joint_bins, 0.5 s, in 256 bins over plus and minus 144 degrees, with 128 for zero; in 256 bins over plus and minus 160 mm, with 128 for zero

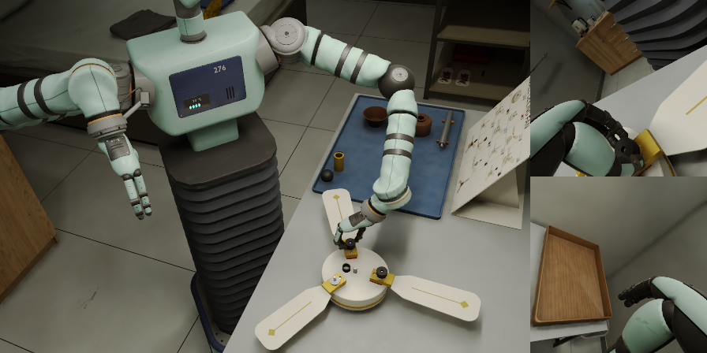R joints 99 79 -64 109 118 -101 85, 471 -239 1336, 0 0 -100, 100 0 0, 81, tips 13 -10 103, 18 89 104, 3 90 105. L joints 56 58 -81 83 138 -61 -72, 420 221 901, 0 1 -100, 22 98 1, 24, tips 19 -21 104, 18 -58 105, 3 -57 105. Torso joints 372. Base. Camera 1167 -215 1938, -71 21 -67, 37 92 -10

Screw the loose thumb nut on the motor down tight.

128 128 128 128 128 128 128 255 128 128 128 128 128 128 128 128 128 128 128 128 128 128 129 128 98 124 125 128 128 130 128 129 129 128 128 128 128 128
